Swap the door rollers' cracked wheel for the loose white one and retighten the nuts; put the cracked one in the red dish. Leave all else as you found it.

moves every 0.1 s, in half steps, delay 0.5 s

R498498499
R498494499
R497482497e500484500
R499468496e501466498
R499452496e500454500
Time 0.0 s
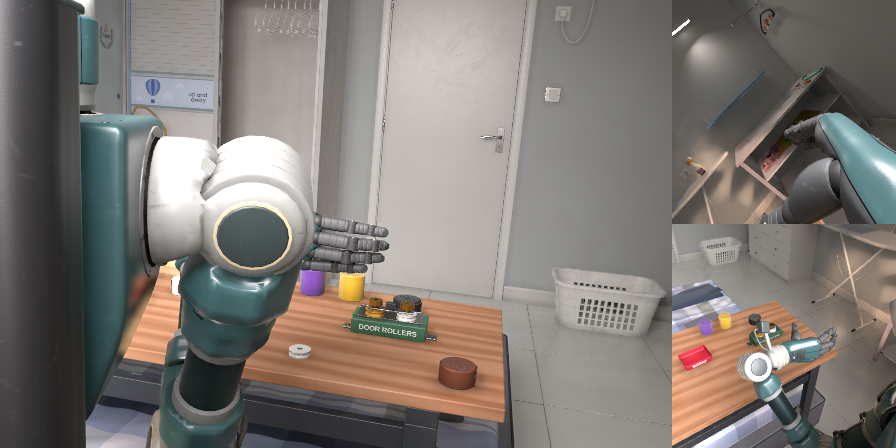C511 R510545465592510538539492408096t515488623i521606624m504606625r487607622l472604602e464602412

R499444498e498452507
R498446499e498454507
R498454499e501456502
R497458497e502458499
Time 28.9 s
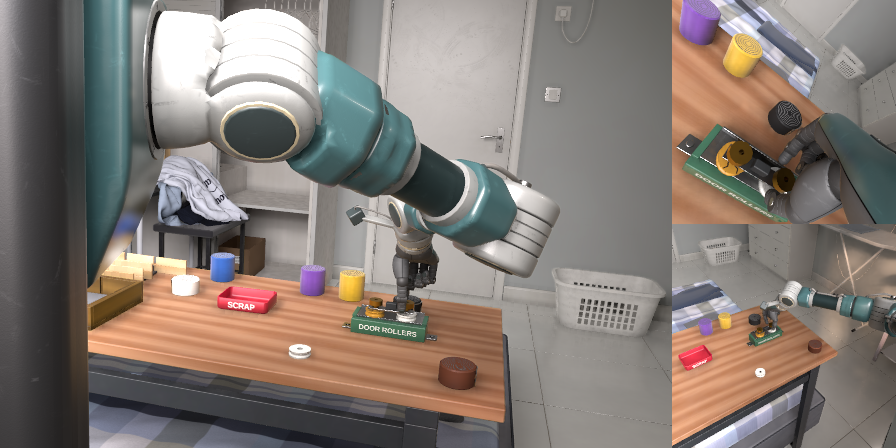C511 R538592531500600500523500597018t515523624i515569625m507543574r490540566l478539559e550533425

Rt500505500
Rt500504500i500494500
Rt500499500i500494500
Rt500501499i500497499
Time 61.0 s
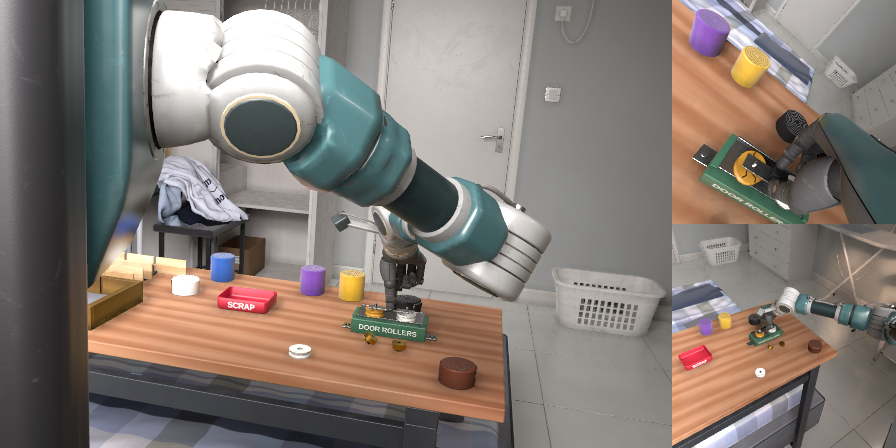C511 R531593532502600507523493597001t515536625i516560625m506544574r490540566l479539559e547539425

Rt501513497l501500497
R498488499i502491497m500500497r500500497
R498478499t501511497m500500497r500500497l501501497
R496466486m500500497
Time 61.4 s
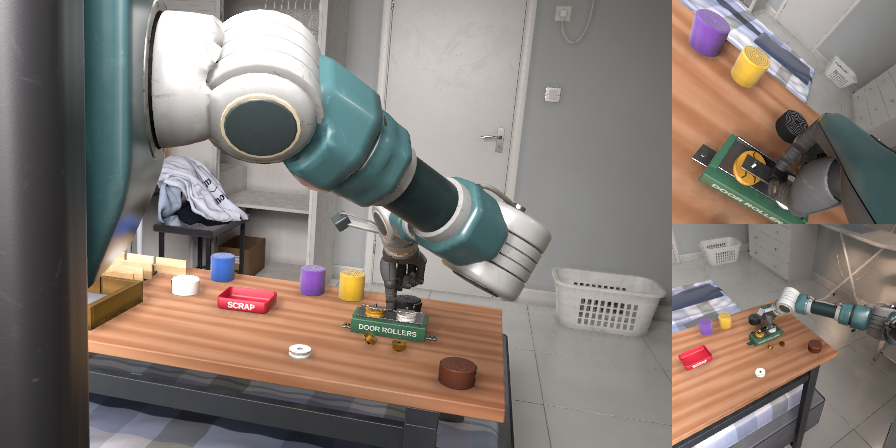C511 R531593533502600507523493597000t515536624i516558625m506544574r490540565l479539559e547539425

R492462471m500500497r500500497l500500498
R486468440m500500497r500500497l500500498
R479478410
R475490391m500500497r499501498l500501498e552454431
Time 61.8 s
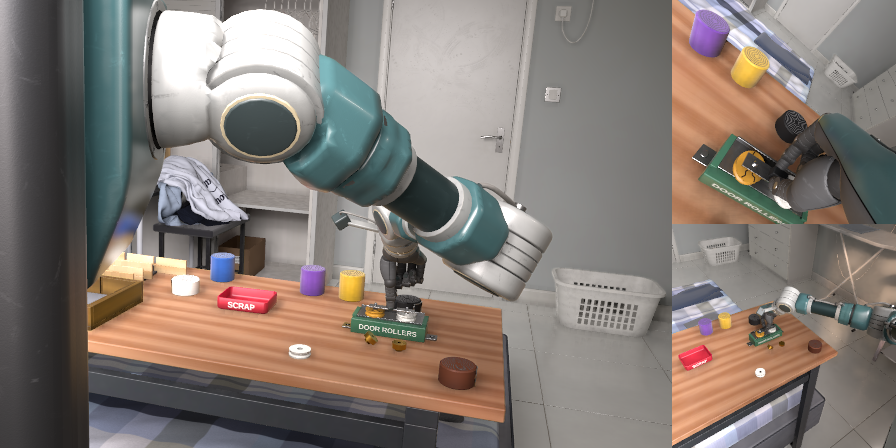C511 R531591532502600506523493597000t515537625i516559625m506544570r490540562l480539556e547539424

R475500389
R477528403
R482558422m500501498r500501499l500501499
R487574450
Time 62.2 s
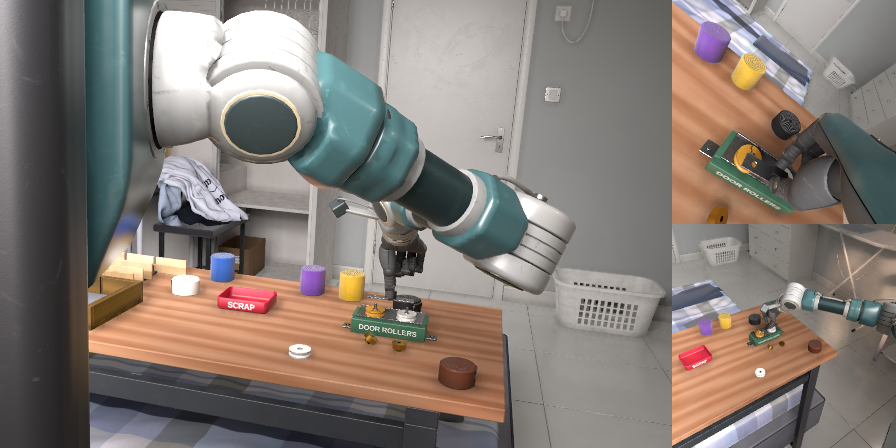C511 R528585521502600507523493597000t515538625i517559625m506544566r491540558l479540553e554534416

R493572475
R497560490r500502499
R499544496
R498522499
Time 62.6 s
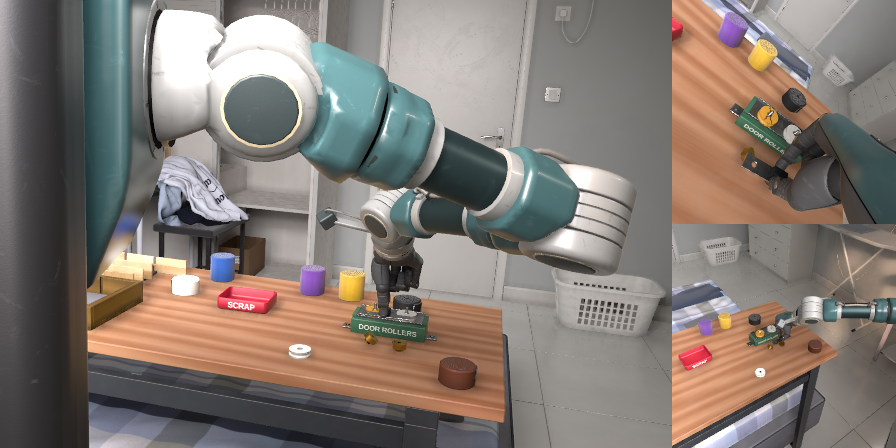C511 R524591501502600507523492597000t515538625i517559625m506544564r490541557l479541552e562526404

hold
hold
R499502498
Rt501509497i500492497
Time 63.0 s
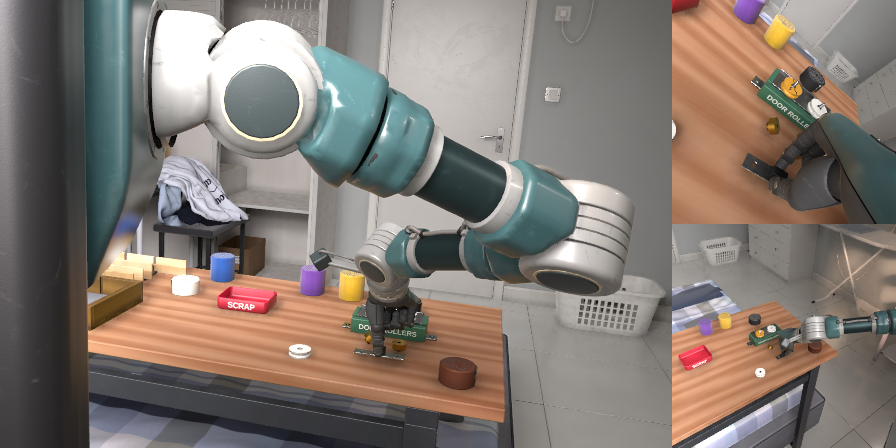C511 R524603498501600507523493597000t515538625i517559625m506545563r490543556l478542551e560532403

Rt500504499i500497499
Rt500499500i500501500
Ri501501500
Rt500498500i500502500
Rt500498500i500502500
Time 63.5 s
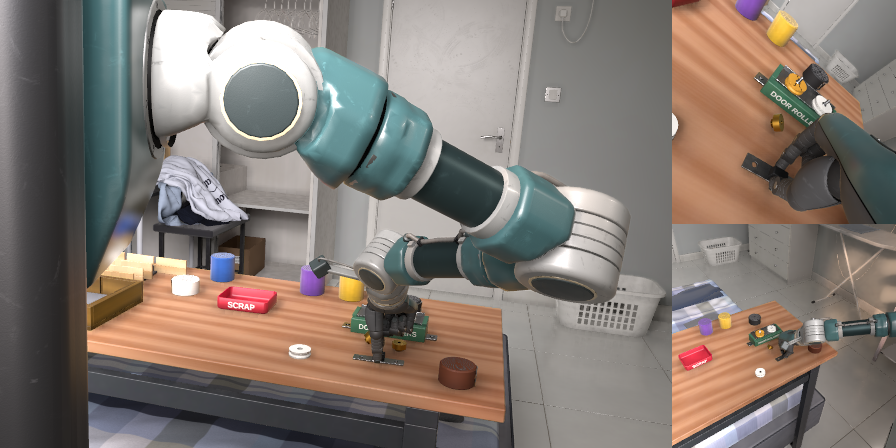C511 R524604498502600507523493597000t515538625i516559625m506545563r490543556l478542551e560533403

Rt500494500i499504500m500500501
Rt500486500i499509500m500501503r500499502l500499504
Rt500478499i499514500m500499506r500498506l500499503
Rt500477499m500498508r500498504l501498506
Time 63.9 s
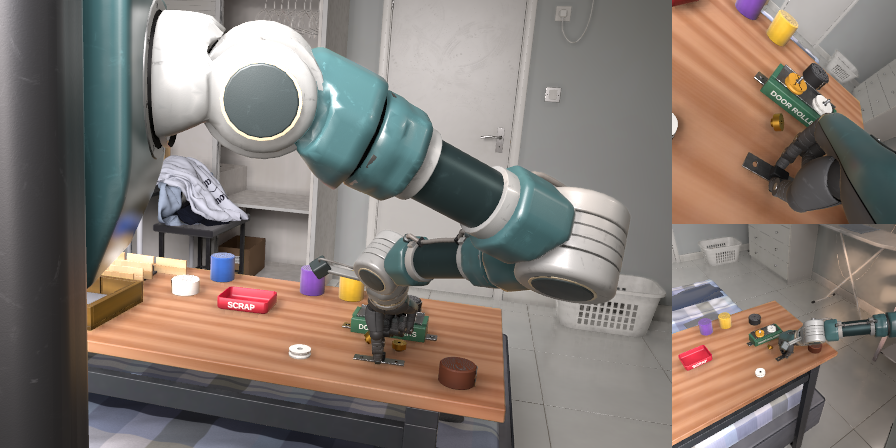C511 R524605498501600507523493597002t515536625i516561625m506545563r490543556l478542551e560533403

Rt501480498i500506500m500498507r500497504l501499504
Rt500487499m500499505r500498503l500500503
R499498498t500493499m500500503r500499503l500500502
R498480499501496498500t500499500r500500502
R498458499501492496500t500503501r500500502
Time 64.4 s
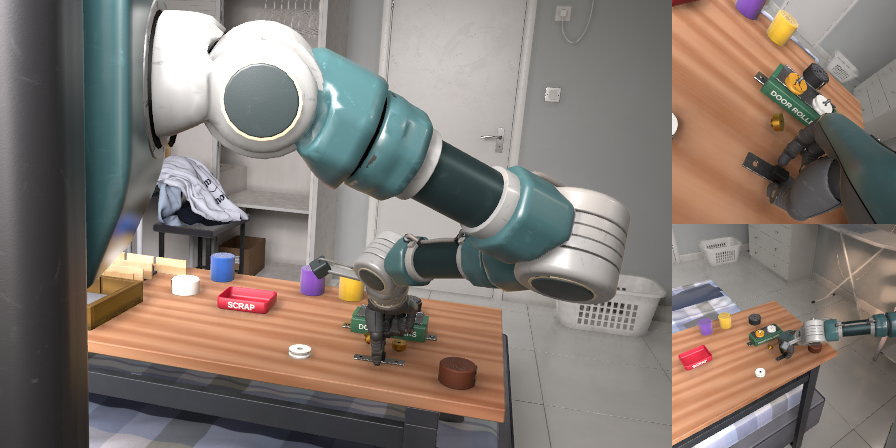C511 R524605498501600507523493597021t515523624i515572626m506545567r490541560l478541554e560533403

R496444501500482494500t500509502r500500502l500500501
R497442505501472489500t500509502r500501501
R495444514501464487500r500501501
R496448524501462487500t500504500
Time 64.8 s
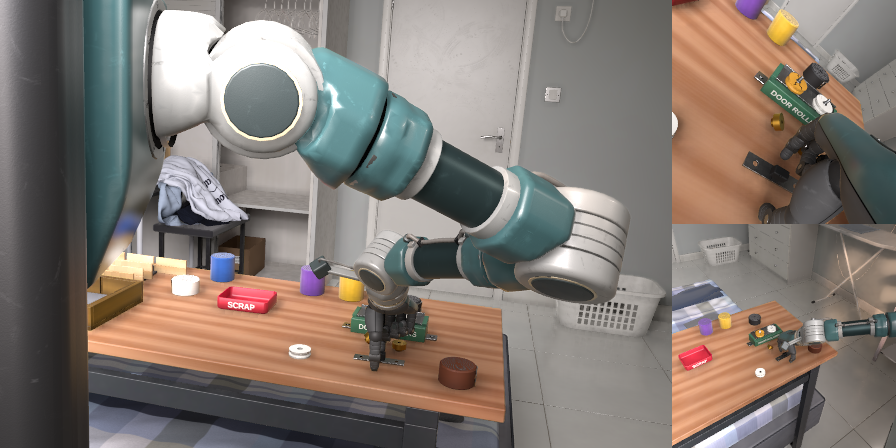C511 R524604498502600507523493597037t515507623i515576626m506543574r490539563l478540558e560532403

R498460538501464487500
R498476548503464487500
R495488553503462487500
R496494555503462487500
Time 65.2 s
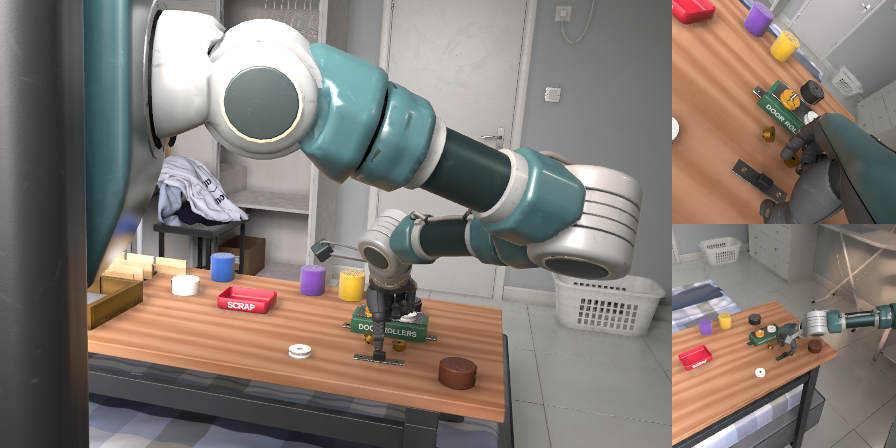C511 R524593499507599508507491599030t516515625i515576626m506543574r490540565l478540559e563524403

R496498555503464487500
R496498557503464487500
R498500554502464485500
R498500554502464485500
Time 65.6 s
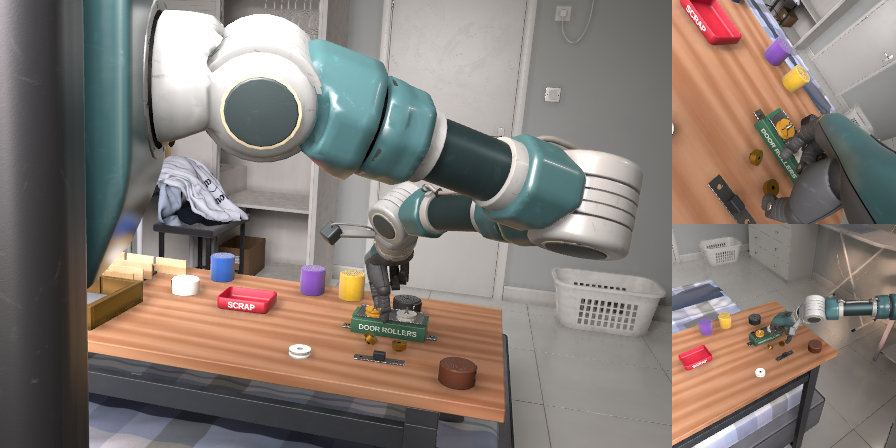C511 R524587508513598511480491598027t516518624i515576626m506543574r490540566l478540559e561524408

R497504552501464487500
R497508550501466487500
R497514536503472489500
R497516519504478491500
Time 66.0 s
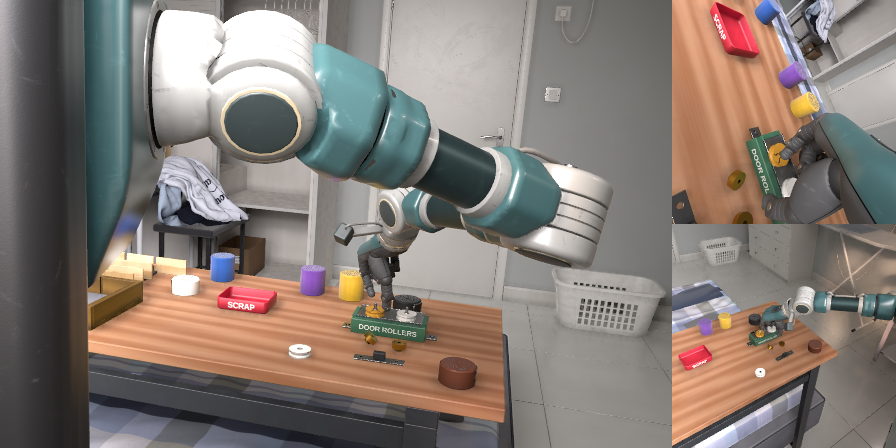C511 R523586521519597517454494588027t516518624i515576626m506543574r490540566l478540559e556528417

R500512506503486495500
hold
hold
hold
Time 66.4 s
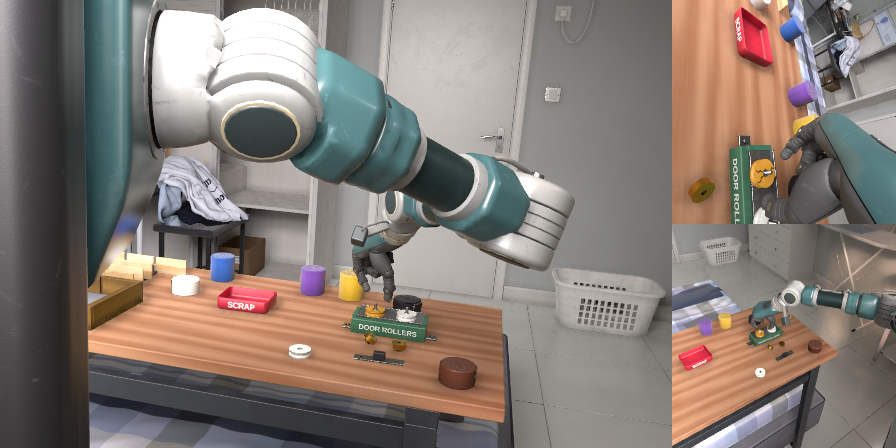C511 R523588532522595522433498574027t516518624i515576626m506543574r490540566l478540559e550532426

R499514496
R501530496499502498500
R501536496
R499528498
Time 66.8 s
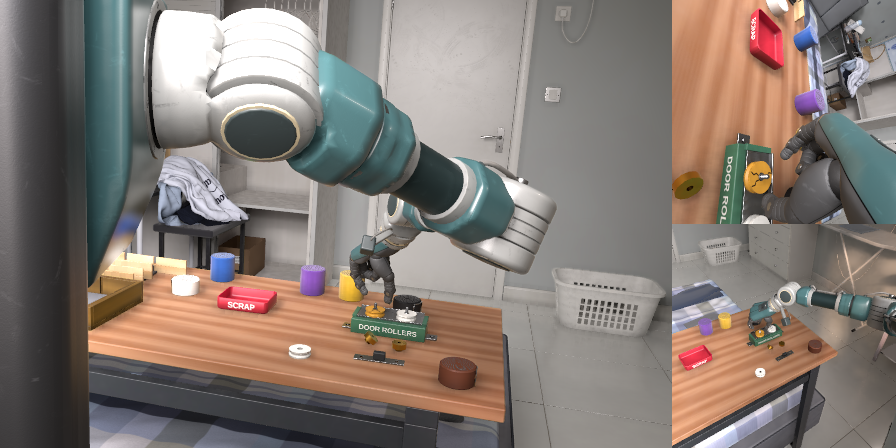C511 R523590534523594525427499568027t516518624i515576626m506543574r490540566l478540559e549533427

R498514499
hold
hold
Rt500504500i500495500
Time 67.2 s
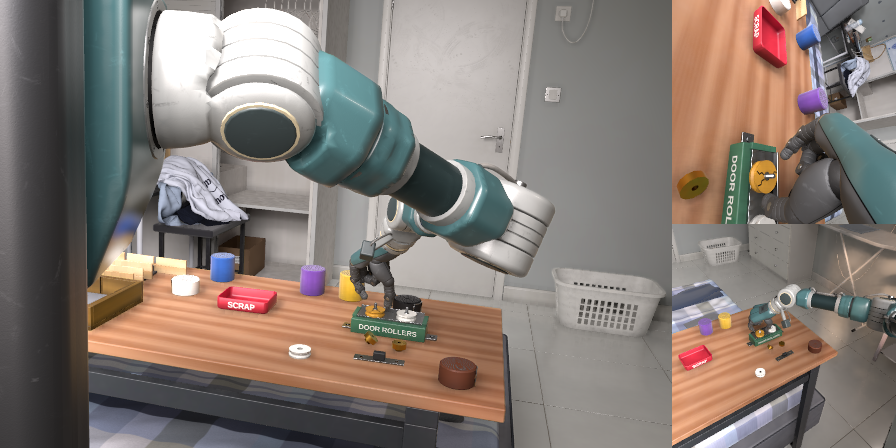C511 R523594534524594525428500569027t516518624i515576626m506543574r490540566l478540559e548535427

hold
Ri500495500
Rt500505500i500494500
Ri500494500
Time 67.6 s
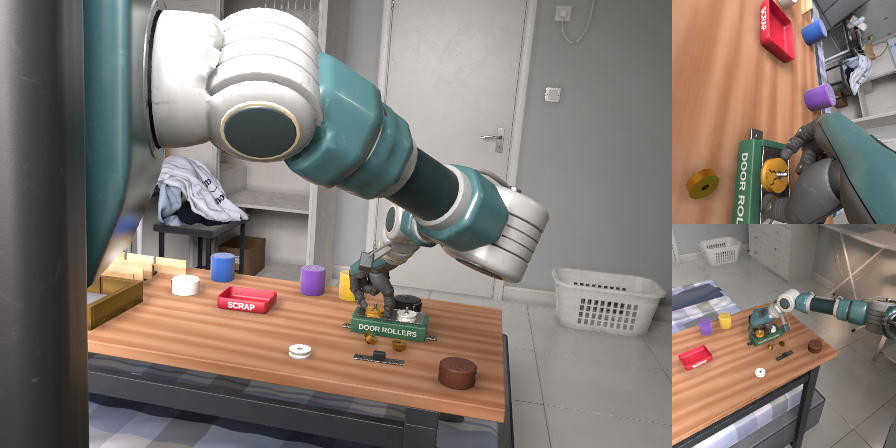C511 R523597534524594525428500569027t515518624i515576626m506543574r490540566l478540559e547535428

Rt500505500i500499500
R499502496t500501499i500497499
Rt500510498i501490497m500500499r500500499l501500499
Rt501517496i502481495m500500497r500500497l501500497
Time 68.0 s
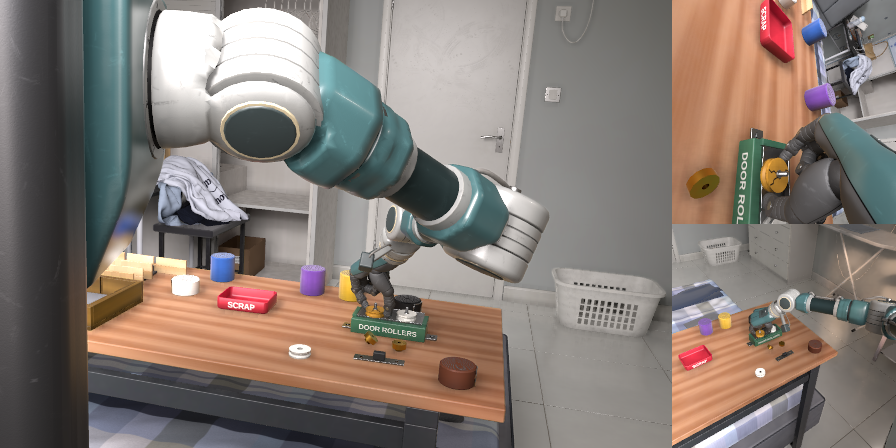C511 R523597534524594525428500569023t515519625i515572626m506543574r490540566l478540559e547535428

Rt502522494i503477493
R499492496m500500497r500500497
R499478496t503521495m500500497r500500497l500500498
R495462497m500500497l500500498e508482506
R491456498500498500500m500500497r500500497l500500498
R471458508m500500497r500500497l500501498
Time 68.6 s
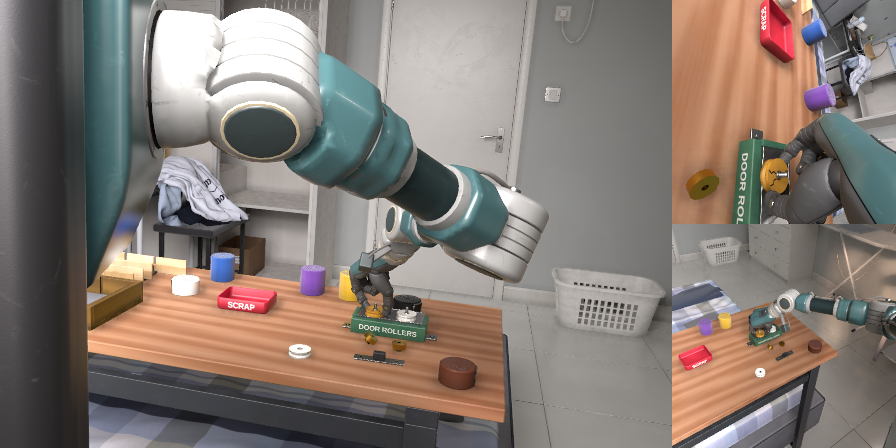C511 R523597534524594525428500569019t514523624i515568625m506544572r490540564l479540558e547535428

R437470521500496500500
R409480530500494500500m500500497r499501498l500501498
R398490535500494500500
R398496535500494500500
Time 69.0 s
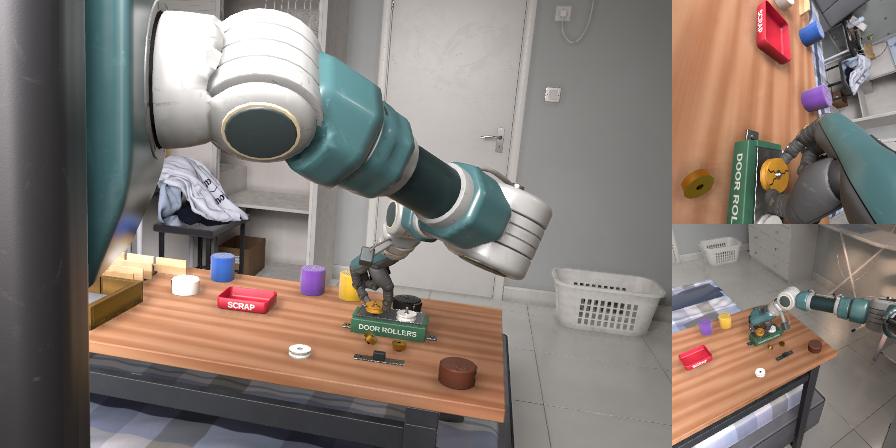C511 R523592534524594525427500569018t515523624i515568625m507544569r491540561l479540555e549532428

R397500533500494500500m500501498r500501499l500501498
R398498535500494500500
R398498535500494500500
R395498534r500502499
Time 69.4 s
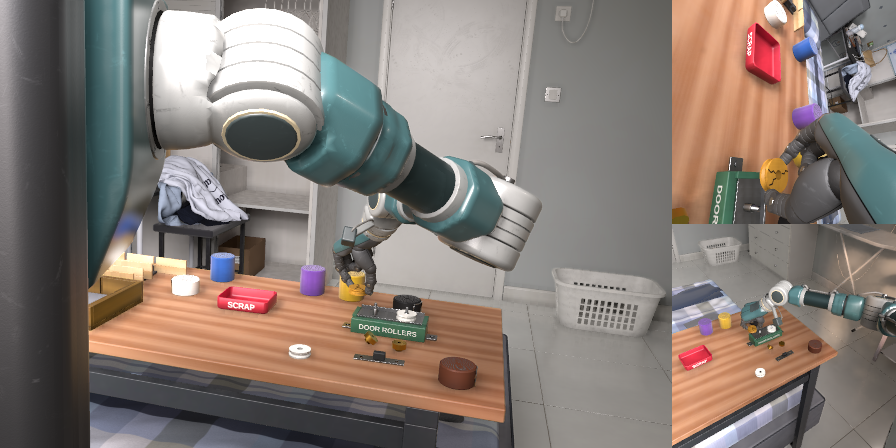C511 R510587539523594526425500566018t515523624i515568625m507544565r490540558l479541553e542534436

R395500534502496499500
R401510534502494499500e419496544
R413528529500494500500
R435544521501496502500
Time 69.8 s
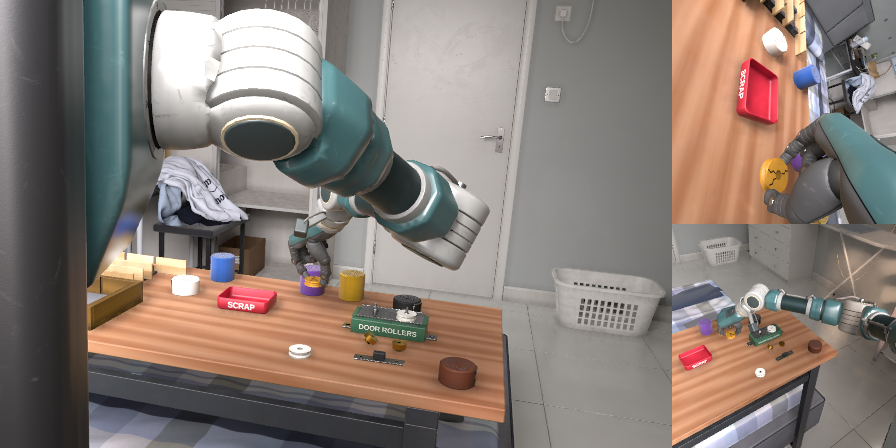C511 R488587547522594526422501563018t515523624i515568625m507545563r490541557l478542551e528537446

R465554509
R490552501502498499500
R499544496
R499528496
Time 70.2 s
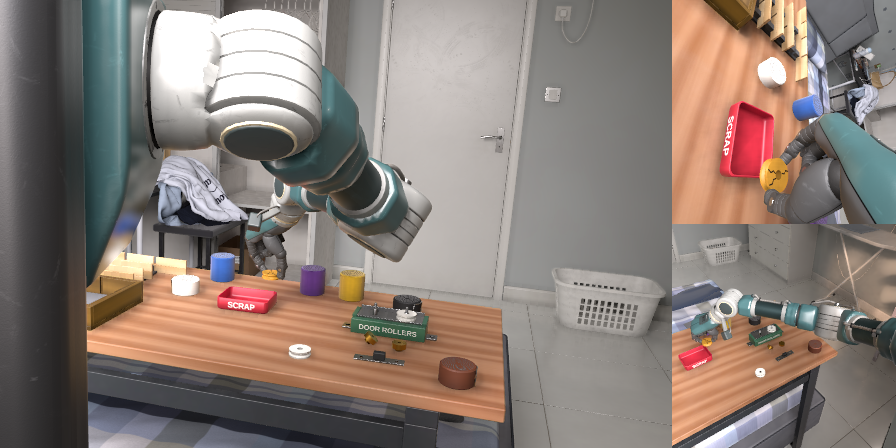C511 R467588555521594527420501560018t515523624i515568625m507545563r490543556l478542551e511537455

R497514497
hold
R499498496
hold
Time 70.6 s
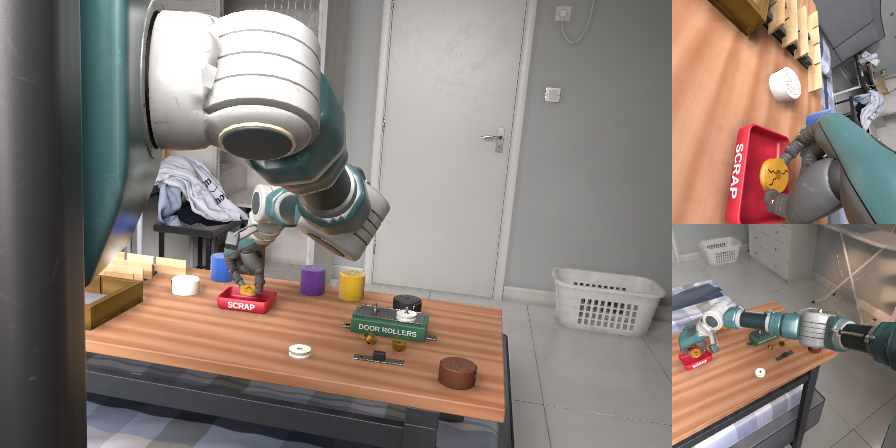C511 R461599557520594527419500559018t515523624i515568625m507545563r490543556l478542551e503540456

R499500496
R499504496t501521495
R499508496
R499508496
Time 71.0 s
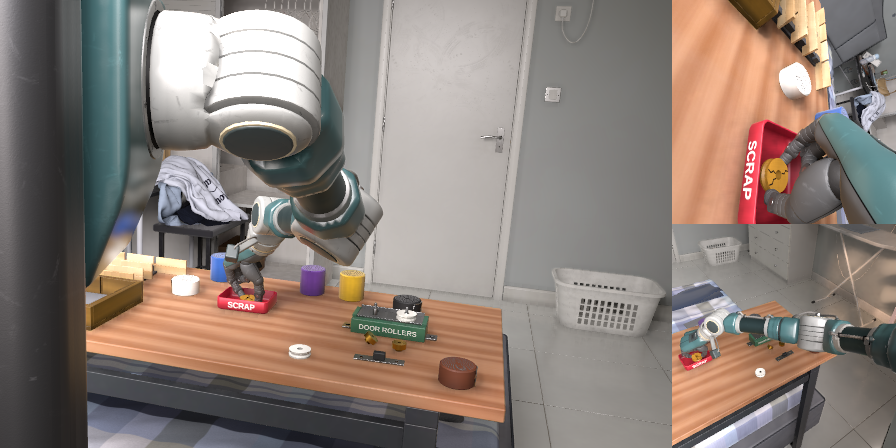C511 R460602557520594528419500558018t515523624i515568625m507545563r490543556l478542551e502540456

R499498496
hold
hold
hold
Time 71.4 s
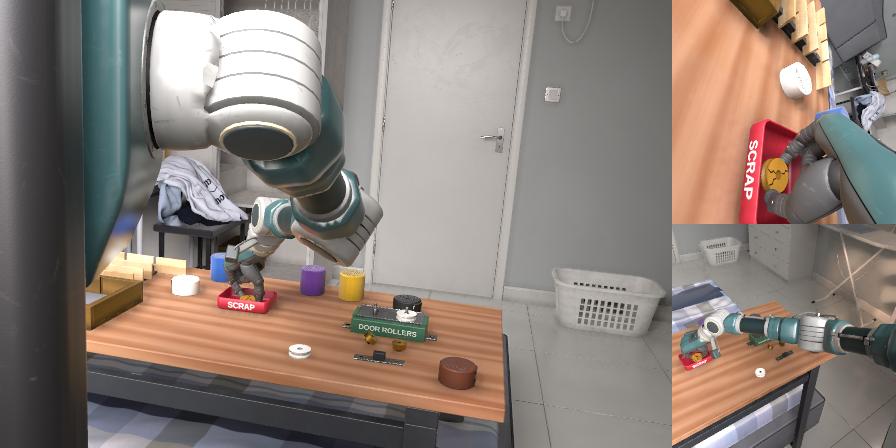C511 R461603557520594528419500558018t515523624i515568625m507545563r490543556l478542551e502541456

hold
hold
Rt502519495i503481495
Rt501509498i502491498
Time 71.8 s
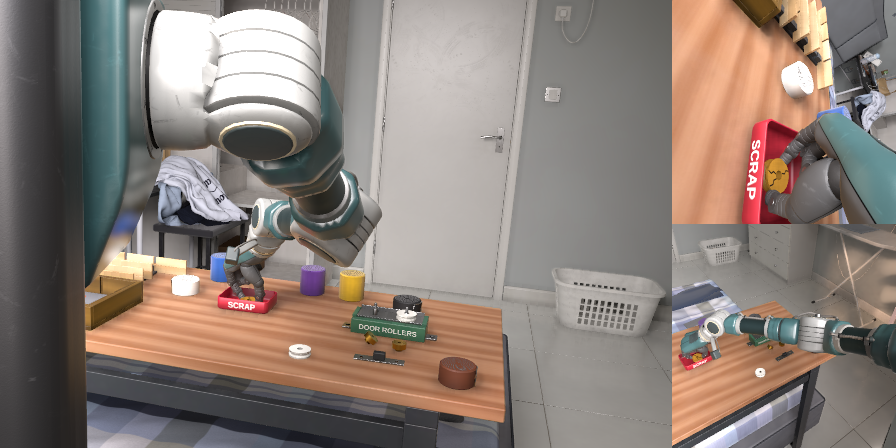C511 R461603557520594528419500558018t514523624i515568625m507545563r490543556l478542551e502541456

Rt500499500i500501500
hold
Rt500499500i500502500
Rt500498500i500502500
Rt500496500i500503500
Rt501494500i500507500m500499505r500500503l500498504
Rt501497500i500506500m500498507r500499504l500499503
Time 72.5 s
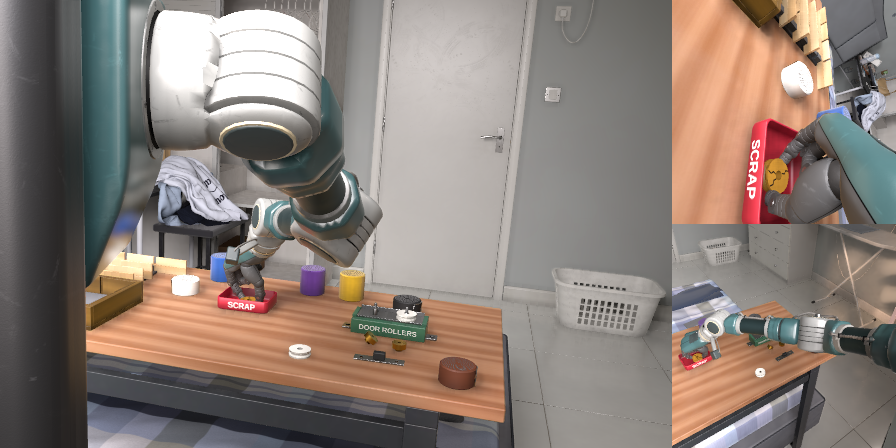C511 R461603557520594528419500558021t514522624i515570625m507545563r490543556l478542551e502541456

Ri500503500m500498508r500498507l501498506
Rm500500506l500499503
R497480497m500501504r500500503l500500503
R497456497r500500502l500500502
R508440481m500500502r500500502
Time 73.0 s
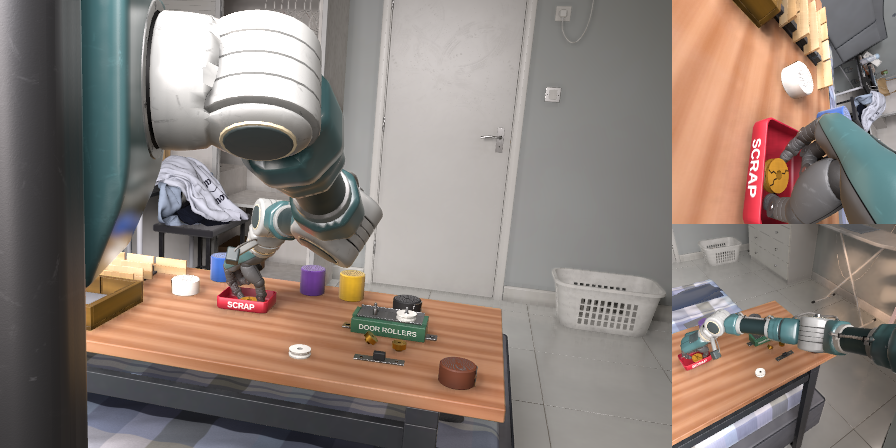C511 R461603557520594528419500558028t514517624i515575625m507544565r490543557l478541552e502541456

R520438458r500499503
R533454429500502500500r500500502l501500501
R541476413r500499501
R546494401498502501500l500500501
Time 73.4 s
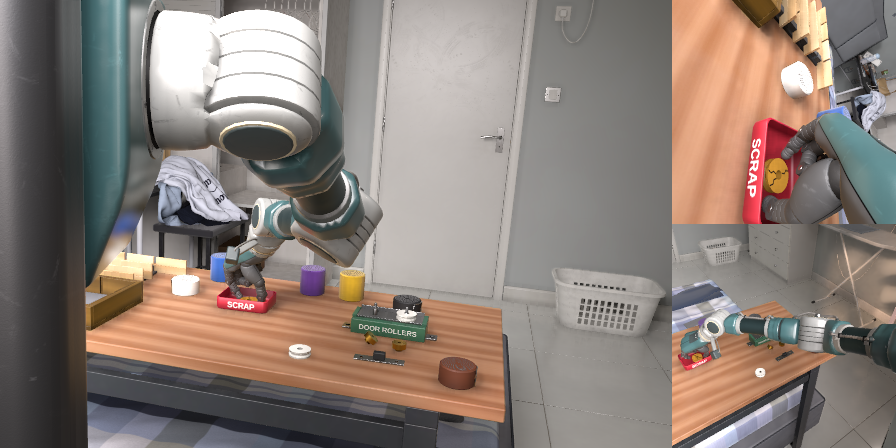C511 R460601557520594528419500558029t515517624i515577625m507543573r490541563l478540557e504540456

R548498400498504501500
R546498401
R546500401e580484434
R546500401498502501500
